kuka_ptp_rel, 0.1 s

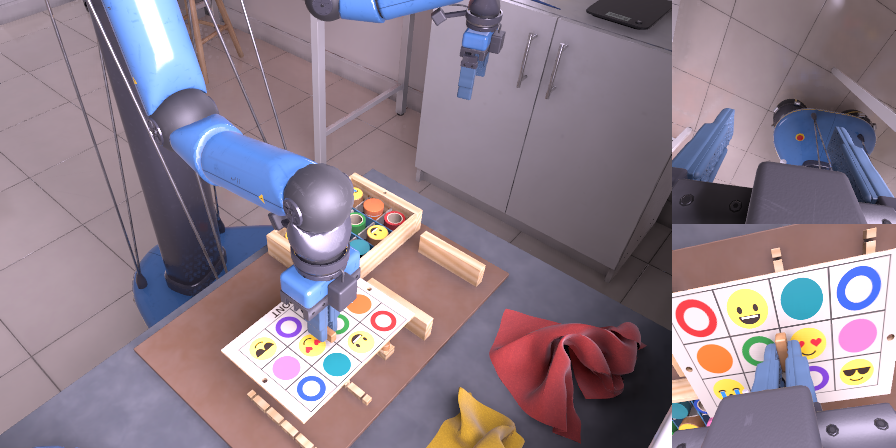R joints 24 14 94 0 -107 -8, 479 -399 850, 1 -1 -100, -28 -96 1, 9. L joints 12 10 100 0 -110 -12, 481 300 855, 0 0 -100, 0 -100 0, 94. Torso joints 693. Base. Camera 702 -821 1490, -31 65 -69, 90 43 0

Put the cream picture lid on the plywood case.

R: PTP_REL {A1 -3.56, A2 -2.65, A3 3.43, A4 -0.11, A5 -0.69, A6 3.57}
R: GRIP(0.0)
L: PTP_REL {A1 -0.07, A2 0.03, A3 -0.03, A4 -0.03, A5 0.00, A6 0.06}
